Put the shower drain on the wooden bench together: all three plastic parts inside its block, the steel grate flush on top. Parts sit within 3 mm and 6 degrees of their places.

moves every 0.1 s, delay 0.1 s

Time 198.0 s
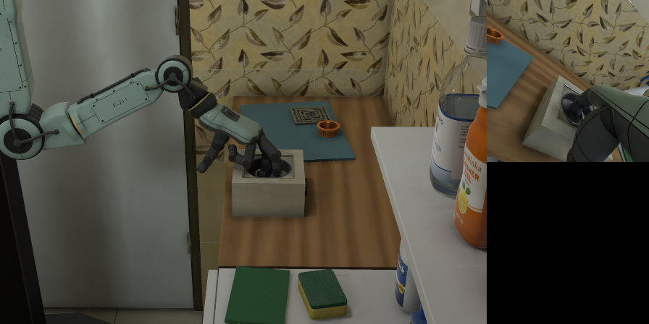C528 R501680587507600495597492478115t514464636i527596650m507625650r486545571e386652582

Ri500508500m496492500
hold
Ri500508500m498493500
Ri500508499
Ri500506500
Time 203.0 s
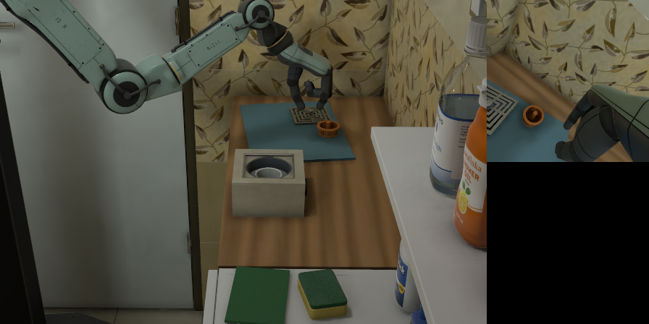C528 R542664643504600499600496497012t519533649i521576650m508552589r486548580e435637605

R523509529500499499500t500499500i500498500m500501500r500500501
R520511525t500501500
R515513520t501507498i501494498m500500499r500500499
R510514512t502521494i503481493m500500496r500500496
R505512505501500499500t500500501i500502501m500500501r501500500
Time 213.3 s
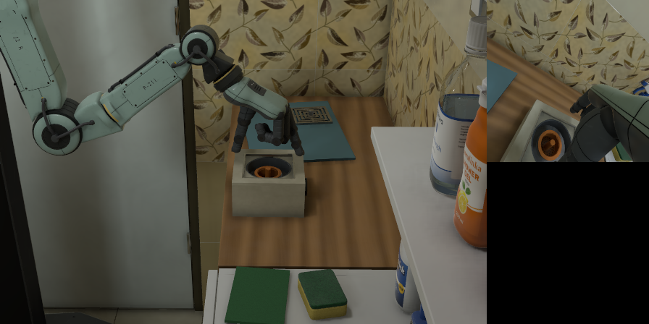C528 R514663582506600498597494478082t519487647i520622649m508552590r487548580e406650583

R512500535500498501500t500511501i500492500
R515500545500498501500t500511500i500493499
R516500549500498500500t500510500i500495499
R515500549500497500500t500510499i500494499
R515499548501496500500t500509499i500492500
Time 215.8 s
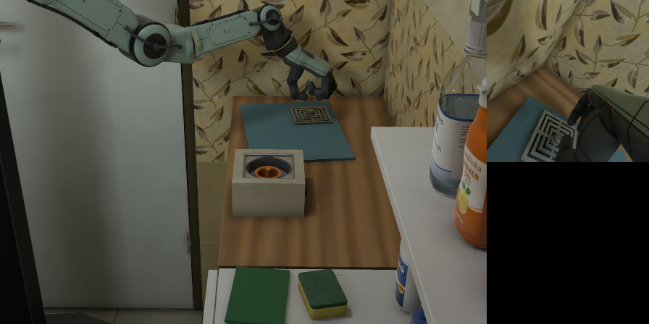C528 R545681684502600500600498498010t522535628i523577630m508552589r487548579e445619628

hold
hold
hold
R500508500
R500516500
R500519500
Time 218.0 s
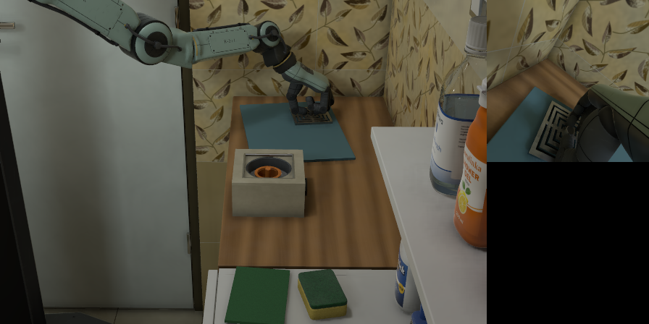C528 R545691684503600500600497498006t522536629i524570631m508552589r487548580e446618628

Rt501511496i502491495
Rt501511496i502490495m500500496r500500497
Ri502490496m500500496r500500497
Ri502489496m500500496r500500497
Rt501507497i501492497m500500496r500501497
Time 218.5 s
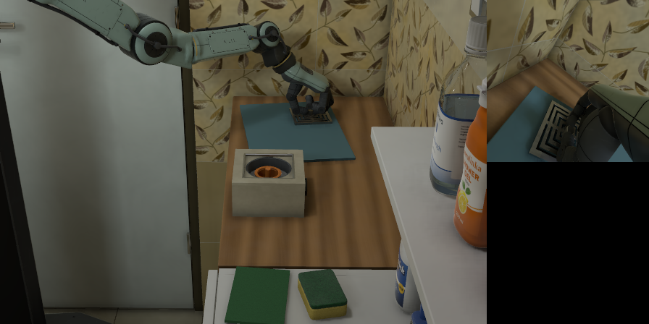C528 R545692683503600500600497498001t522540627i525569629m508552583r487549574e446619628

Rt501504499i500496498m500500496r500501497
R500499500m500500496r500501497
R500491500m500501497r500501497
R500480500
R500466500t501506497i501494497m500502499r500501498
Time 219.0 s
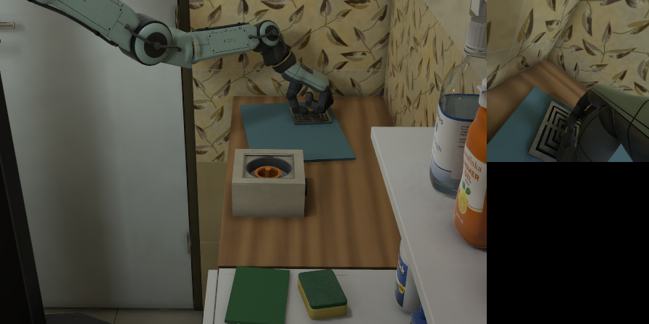C528 R545690683503600500600497498002t523540628i525569630m508552577r487550569e446619628

R499457498t500507497i501493497r500502499
R497455489t500508496i501492496m500501499
R494460479500501501500t501510496i502490495
R490473467t501511495i502489494
R487486456499501500500
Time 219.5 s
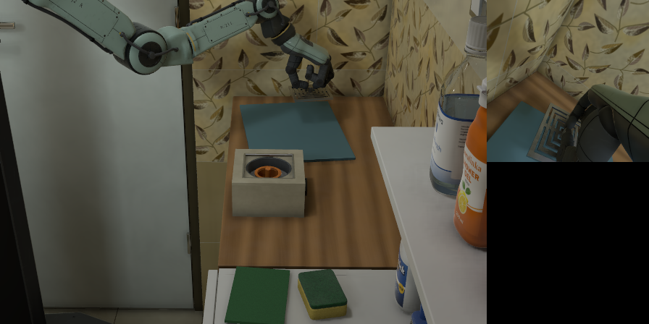C528 R544670679503600500600497497002t523540628i524569631m508554576r487552568e443624624

R485494451499502500500t501513494i502487493
R485497450500502501500
R485500450500502501500
R485500450499502501500
R485500450499502501500
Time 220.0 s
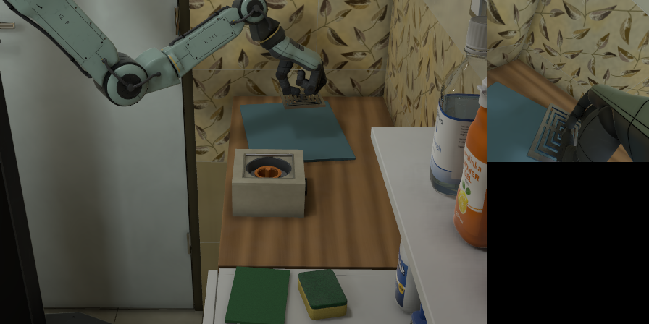C528 R536666653503600500600497494001t522541629i524568631m508554576r487552568e433637610

R485500450499502501500
R485500450499502500500
R484500450500503500500
R484500449500503501500
R485499450499502501500
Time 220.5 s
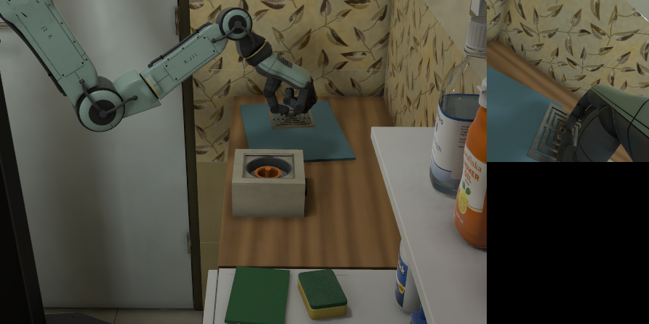C528 R528666626504600500599496490001t522541629i524568631m508554576r487552568e422645596

R485499451499502501500
R485500451500502500500
R485500451500502500500
R485500452499502501500
R487501458499502501500
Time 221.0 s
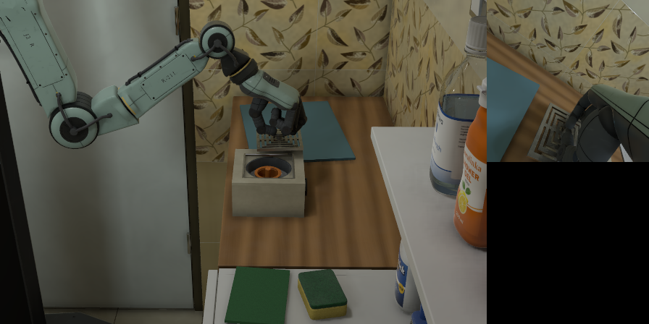C528 R520666599503600500599497487001t522541629i524568631m508554576r487552568e412649586

R489503466500502500500
R493506477
R496508487499501500500
R498505495
R499502498
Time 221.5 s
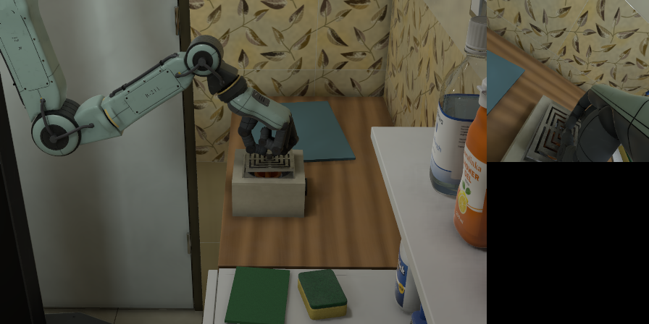C528 R515669582503600500599497484001t522541629i524568631m508554576r487552568e405650582

hold
R500499500
hold
R500500500501501501500
R500503500503501502500
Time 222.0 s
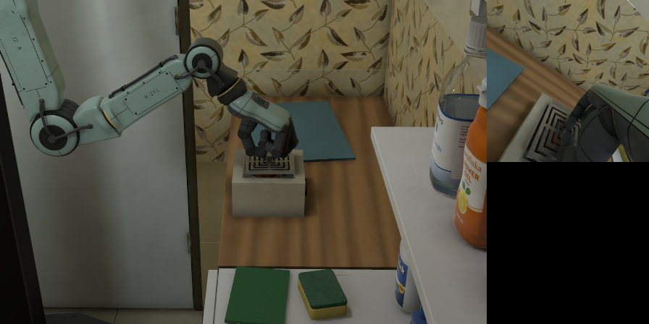C528 R515670582503600499599497484001t522541629i524568631m508554576r487552568e405651582

R500504500503501502500
R500504500
R500503500
R500503501
R500502501
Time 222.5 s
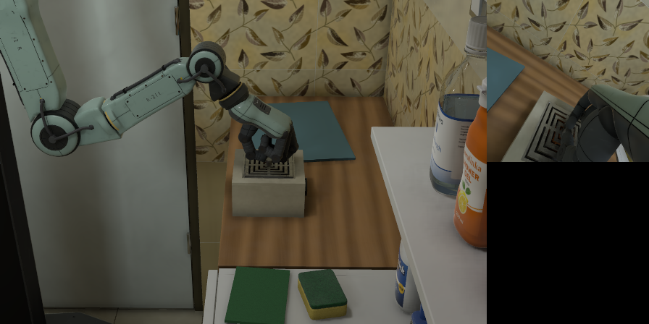C528 R515672582500600502598500482001t522541629i524568631m508554576r487552568e406650582

R499501500
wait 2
R500501500t501510495i502489493
Rt500504498i501495497
Rt500499500i500500501
Ri500501500
Rt500499500
Rt500499500i500502500
Rt500497500i499503500
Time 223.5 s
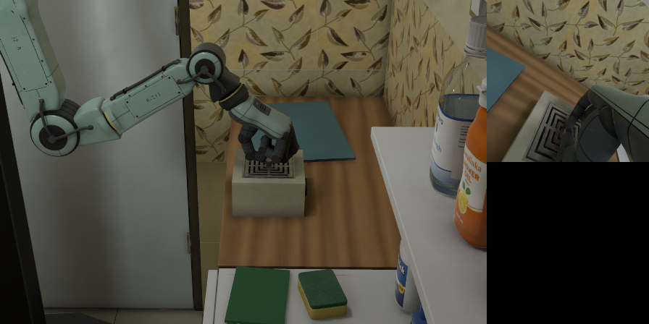C528 R515673582501600502598500482003t522539628i524570631m508554576r487552568e405650582

Rt500493500i499508499m500499503r500499502
Ri499508499m500499507r500497507
Rt500497500i499505499r500497508
Rt500501500i500501500m500500507r500498508
Rm500500507r500499505
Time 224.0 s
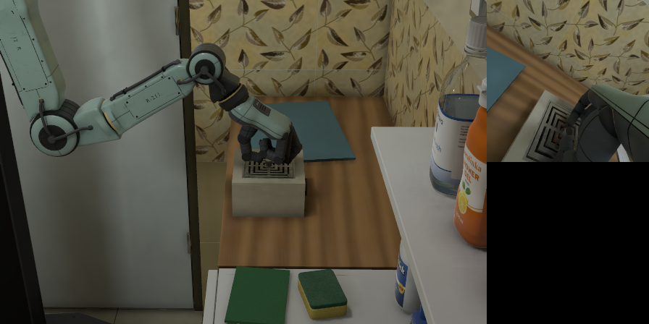C528 R515673582500600502598500482013t522533628i523578630m508553582r487549575e405650582

Rr500500503
Rm500500504r500500502
hold
R500499500t500498500i500502500
R500489500t500495500i499505500
R499477500t500491502i499508500
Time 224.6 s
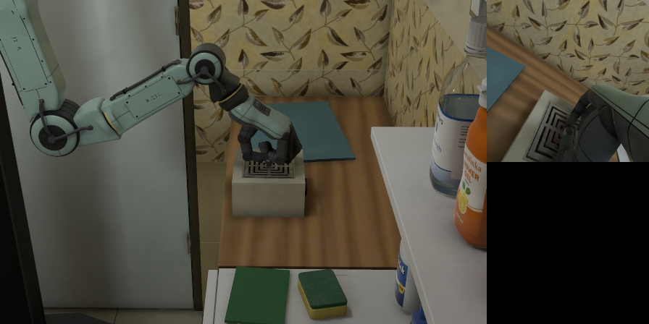C528 R515673582500600502598500482012t522535628i523578630m508553589r487549580e405650582

R496463501t500489502i499510500
R491453502t498489506i498510505
R485453503t496492507i498506507
R480459503t497495506i498505507
R482470503i499504505
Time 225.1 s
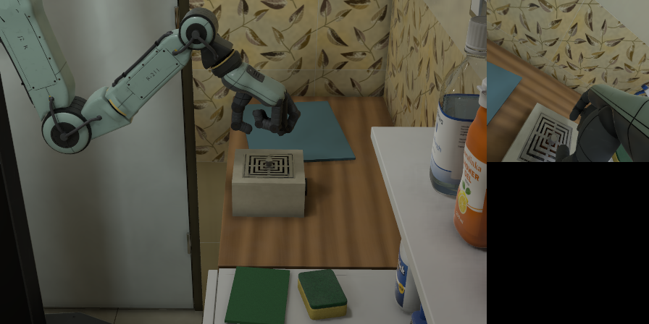C528 R511653583501600502598499482033t520520634i521592635m508553589r487549580e412649582

R488480502t499499502
R494489501i500501501
Rt501499501
hold
hold
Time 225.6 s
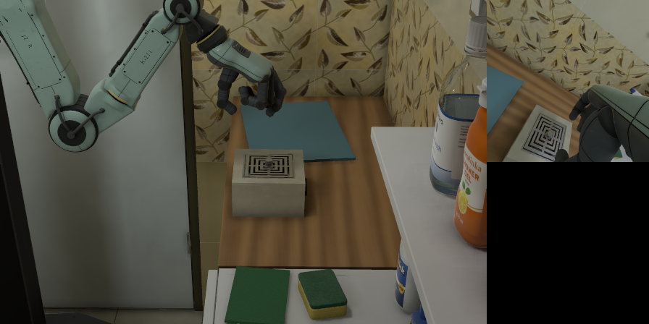C528 R505643584501600502598500482038t518517638i520596640m508553589r487549580e415648583

hold
hold
hold
hold
hold
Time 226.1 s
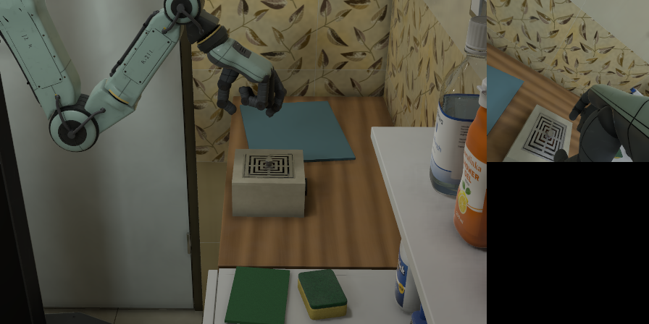C528 R505643584500600502598500483038t520517638i520596640m508553589r487549580e415648582

hold
hold
hold
hold
hold
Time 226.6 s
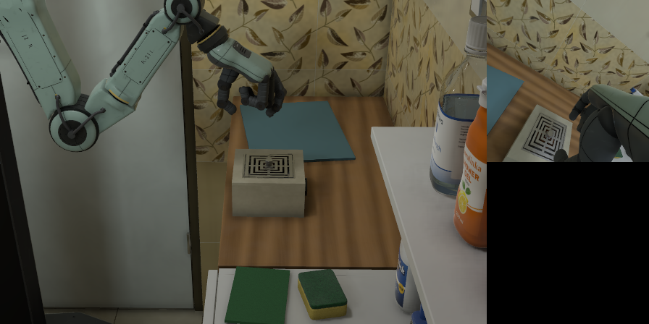C528 R505643584500600502598500483038t520517638i520596640m508553589r487549580e415648582

done
